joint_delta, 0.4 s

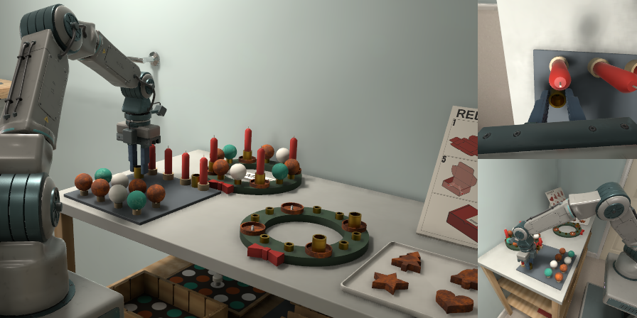R joints -42 42 -26 83 20 59 6, 590 254 36, 1 0 -100, 10 -100 0, 26. Torso joints 393. Base. Camera -449 -787 491, 79 55 -28, 58 -82 3

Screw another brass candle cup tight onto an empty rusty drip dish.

R533441517552466496377494
